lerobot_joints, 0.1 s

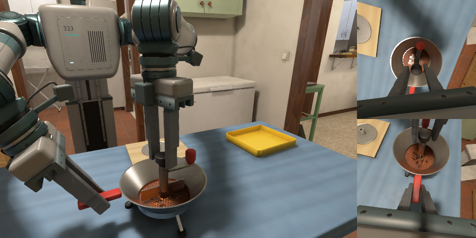R joints 61 14 -38 57 -112 91 -62, 775 -91 71, 2 50 -87, 100 -4 0, 22. L joints 83 3 -74 45 -106 95 146, 780 40 130, 0 0 -100, 96 27 0, 42. Torso joints 750. Base. Camera 1139 -117 346, -83 45 -32, 48 88 -1
{"right_j1.pos": 61.1, "right_j2.pos": 14.3, "right_j3.pos": -38.1, "right_j4.pos": 57.0, "right_j5.pos": -111.9, "right_j6.pos": 91.4, "right_j7.pos": -61.7, "right_grip.pos": 17, "left_j1.pos": 82.8, "left_j2.pos": 3.3, "left_j3.pos": -74.4, "left_j4.pos": 45.1, "left_j5.pos": -106.0, "left_j6.pos": 95.4, "left_j7.pos": 145.7, "left_grip.pos": 33, "t1.pos": 749.7, "forward.pos": 0.0, "left.pos": 0.0, "turn_left.pos": 0.0}

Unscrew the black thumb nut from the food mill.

{"right_j1.pos": 61.1, "right_j2.pos": 14.3, "right_j3.pos": -38.0, "right_j4.pos": 56.8, "right_j5.pos": -111.8, "right_j6.pos": 91.3, "right_j7.pos": -61.7, "right_grip.pos": 0, "left_j1.pos": 84.0, "left_j2.pos": 4.0, "left_j3.pos": -78.4, "left_j4.pos": 46.2, "left_j5.pos": -102.5, "left_j6.pos": 93.6, "left_j7.pos": 108.4, "left_grip.pos": 33, "t1.pos": 750.6, "forward.pos": 0.0, "left.pos": 0.0, "turn_left.pos": 0.0}
